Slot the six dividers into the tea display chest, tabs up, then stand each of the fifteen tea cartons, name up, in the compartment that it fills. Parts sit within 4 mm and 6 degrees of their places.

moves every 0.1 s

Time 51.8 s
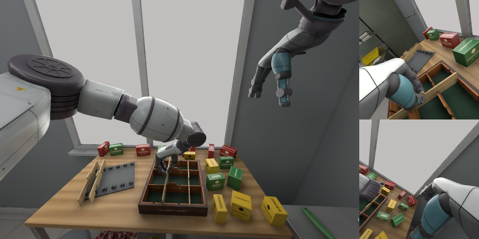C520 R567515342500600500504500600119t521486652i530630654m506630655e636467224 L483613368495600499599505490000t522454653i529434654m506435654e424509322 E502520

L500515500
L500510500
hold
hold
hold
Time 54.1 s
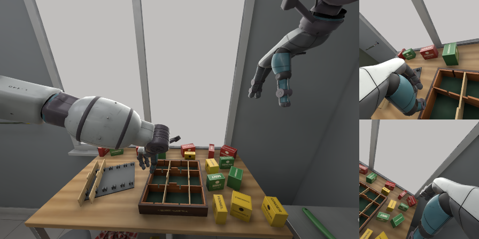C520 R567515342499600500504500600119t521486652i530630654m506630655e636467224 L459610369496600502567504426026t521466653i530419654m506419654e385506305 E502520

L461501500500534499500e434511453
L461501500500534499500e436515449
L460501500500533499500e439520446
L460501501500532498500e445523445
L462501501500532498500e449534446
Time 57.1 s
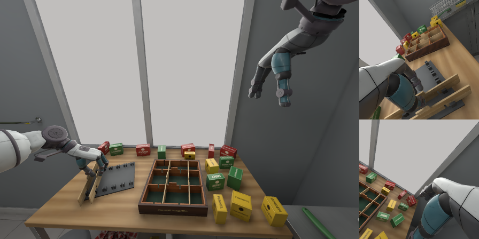C520 R567515342500600500504500600119t521486652i530630654m506630655e636467224 L393619370506600502405507469012t522459653i530425654m506427655e335549258 E502520

Lt500496500i500504500m500505500
Lt500496500i500504500m500505500
Lt500496500i500504500m500505500
L500499500t500496500i500504500m500505500
L500494500t499500500i500504500m500501500
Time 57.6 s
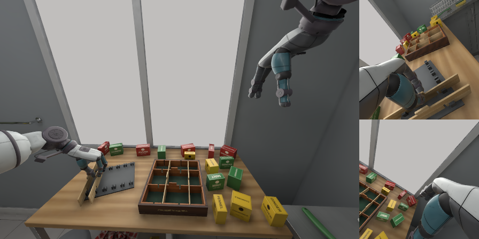C520 R567515342500600500504500600119t521486652i530630654m506630655e636467224 L393619370506600502405507469002t522454654i530431655m506433655e335549258 E502520

L500486500i500505500
L500471500t500496499i500501500m500503499e499491497
L501459500t501489497i500503498m500505498e499488496
L503457500500497500500t502484495i500506497m501506498e499489497
L507467500500494500500i500508496
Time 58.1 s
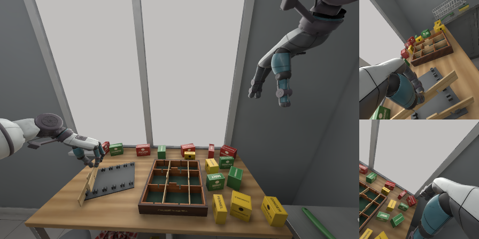C520 R567515342500600500504500600119t521486652i530630654m506630655e636467224 L393604370506600502406507468000t522453653i530432654m506434655e335545257 E502520

L515481500500486500500i500509497
L522493500500478500500m500506497
L527499499500473500500
L530500499501471500500
L530500499501472500500e497495493
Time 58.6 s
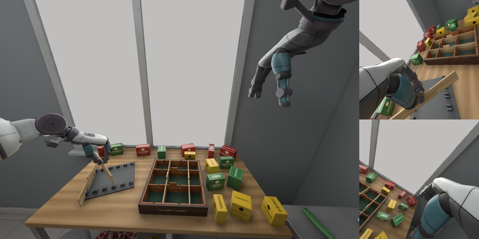C520 R567515342500600500504500600119t521486652i530630654m506630655e636467224 L405599370504600503425505434000t522453653i530433654m506434655e333544251 E502520

L529500499501473500500e500493499
L528500500501473500500e503493504
L528501499501473500500
L528500499501474501500
L530500500501472501500
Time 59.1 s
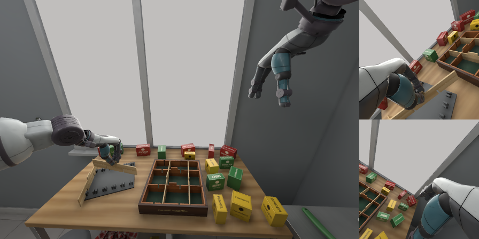C520 R567515342500600500504500600119t521486652i530630654m506630655e636467224 L421599369501600505470505405000t522453653i530433654m506434655e335540255 E502520

L532500500501470501500
L534500500501468501500
L535500500501467501500
L536501500501467501500e534486554
L536501500500467501500e541484557
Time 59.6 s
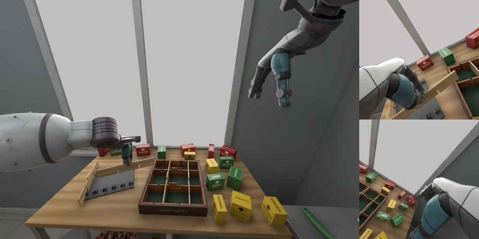C520 R567515343500600500504500600119t521486652i530630654m506630655e636467224 L438600369498600505528506404000t522453653i530433654m506434655e346535277 E502520

L536501500500467501500e548483558
L536501500500467502500e553485557
L536500500499467502500e556489554
L535501500499467501500e559490549
L535501500499467501500e563476542
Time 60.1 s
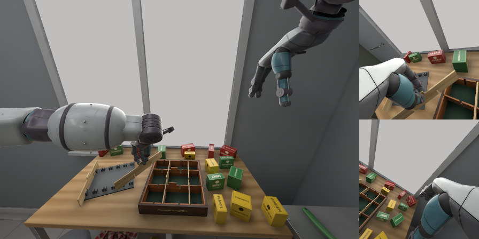C520 R567515342500600500504500600119t521486652i530630654m506630655e636467224 L455599369496600503574505433000t522453653i530433654m506434655e372528304 E502520

L535501499499467501500e567464535
L535499499499467501500e569460528
L534499499499468501500e569460521
L529503500499473501500e559470515
L522507500499479501500e547482511
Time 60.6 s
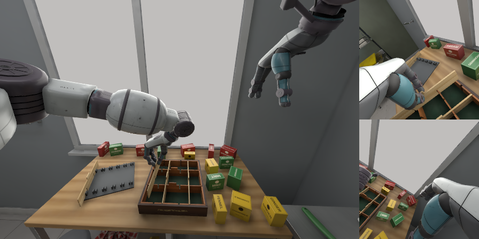C520 R567515342500600500504500600119t521486652i530630654m506630655e635467224 L472600369494600500599506487000t522453653i530433654m506434655e405510317 E502520

L512512500499487500500e528493507
L505514500499494500500e513502505
L501510500e505504503
L500505500
hold
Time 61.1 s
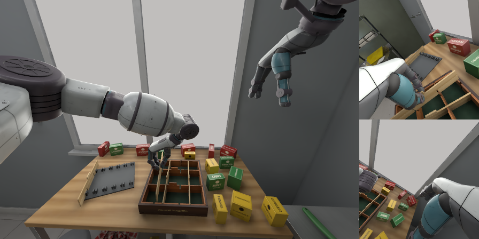C520 R567515342500600500504500600119t521486652i530630654m506630655e636467224 L475605369494600498600506495000t522453653i530433654m506434655e414509320 E502520

hold
L500499500499501500500
L500500501498502500500
L500500502496504501500
L500500502494505501500
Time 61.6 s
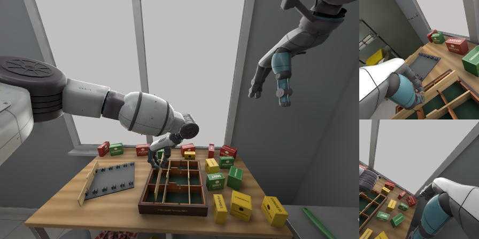C520 R567515342500600500504500600119t521486652i530630654m506630655e636467224 L475605369493600495599506492000t522453653i530433654m506434655e414510320 E502520

L500500502495504501500
L500500501497503501500
L500502500
L499503499
L499505499
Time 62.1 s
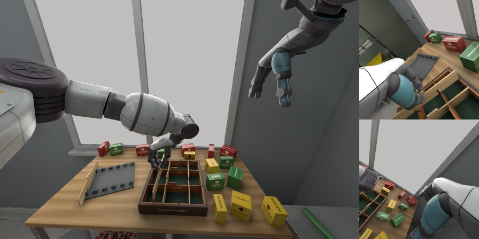C520 R567515342500600500504500600119t521486652i530630654m506630655e636467224 L475606369492599491599507487000t522453653i530433654m506434655e415510321 E502520

L500506500
L500506501
L500506502
L500505502
L501505501501500500500
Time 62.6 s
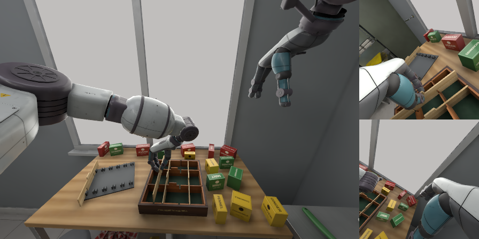C520 R567515342500600500504500600119t521486652i530630654m506630655e636467224 L475609370492599491599507487000t522453653i530433654m506434655e415512321 E502520

L501504500502500500500
L500503499502500500500
L500503499502500500500
L500503499502500499500
L500503499
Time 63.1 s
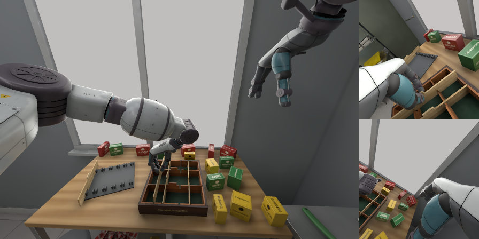C520 R567515342500600500504500600119t521486652i530630654m506630655e636467224 L475611369493600494599507488000t522453653i530433654m506434655e415513321 E502520

L500502499501500500500
L500501499
hold
hold
hold
L500502500
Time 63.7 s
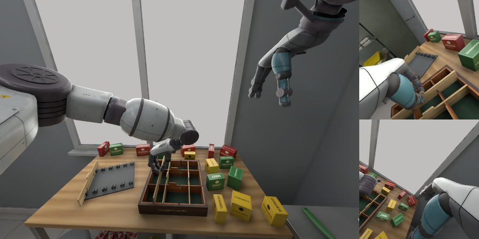C520 R567515342500600500504500600119t521486652i530630654m506630655e636467224 L475611369492600495599507488000t522453653i530433654m506434655e414513321 E502520

L500506500
L500513500e502504502
L500518500e502507503
L500516500e503507503
L500511500
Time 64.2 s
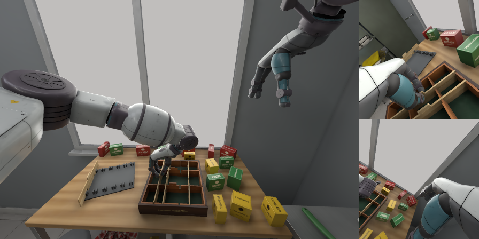C520 R567515342500600500504500600119t521486652i530630654m506630655e636467224 L475618369492600495599507488000t522453653i530433654m506434655e416516323 E502520

L500504500
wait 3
L500501500t502490497i499507497m500505498
Lt501497499i500502499m500502499
Lt500501500i500499500m500499500
L500500500
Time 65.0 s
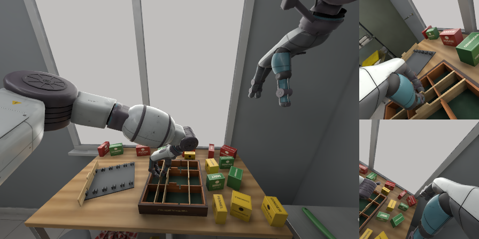C520 R567515342500600500504500600119t521486652i530630654m506630655e636467224 L475619369492600495599507488002t522454653i530432654m505433655e416517323 E502520

Li500499500m500499500
L500499500t500501500i500499500m500499500
L500493500t500503500i500497500m500497500
L499485500500501500500t500507500i500493500m500492500
L495478500501504500500t500508500i500492500m500490500
L489477500500509499500t500505500
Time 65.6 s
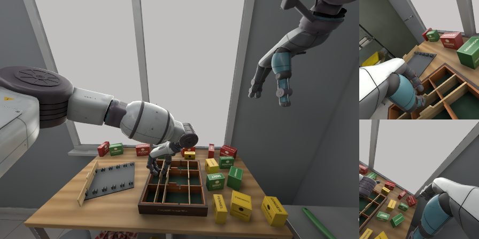C520 R567515342500600500504500600119t521486652i530630654m506630655e636467224 L474613369492600496599507485015t522461653i530425654m505425655e414513321 E502520

L479484499500517499500e470483484
L470494499500525499500e458486479
L463500498501530499500e449491474
L461502498501532499500e442495469
L460500498501533499500e438498463
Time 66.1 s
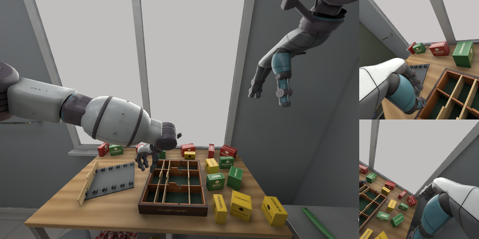C520 R567515342499600500504500600119t521486652i530630654m506630655e636467224 L459610369493600499582506443020t522463653i530422654m505422655e391507310 E502520

L460500498500533499500e435504458
L460501498500533499500e433509452
L460501498501533498500e435514447
L460501498501533498500e436520442
L460501498500533498500e441525440
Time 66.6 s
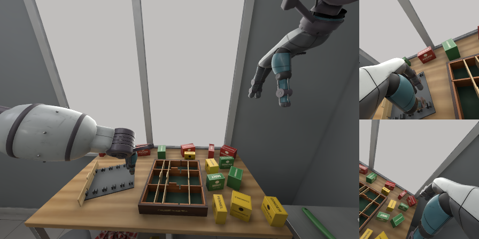C520 R567515342499600500504500600119t521486652i530630654m506630655e636467224 L438610368495600503535505406020t522463653i530422654m505422655e358512285 E502520

L461501499500532498500e449527441
L462501500501531498500e454537443
L465502499500529499500e463537450
L467501499500526499500e473531458
L470501500499524498500e479529465
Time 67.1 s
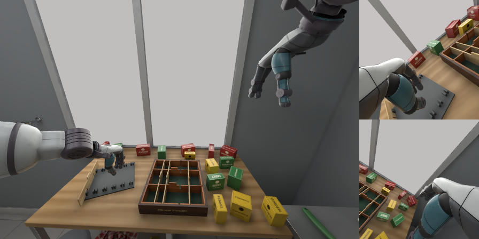C520 R567515342499600500504500600119t521486652i530630654m506630655e636467224 L420610367498600505481504402020t522463653i530422654m505422655e338528258 E502520

L471500500500523498500e484529471
L472502500500523498500e488529478
L471502500499523499500e491526484
L471502500499523499500e494520489
L471503500499524499500e496516494
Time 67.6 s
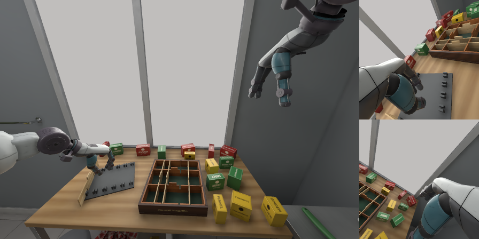C520 R567515342500600500504500600119t521486652i530630654m506630655e636467224 L405610367502600504442505419020t522463653i530422654m505422655e332541247 E502520

Re500501500 L471503500499525499500e499515499
L469503500499526499500e501512504
L467503500499527499500
L468504500499527499500
L473503501499524499500
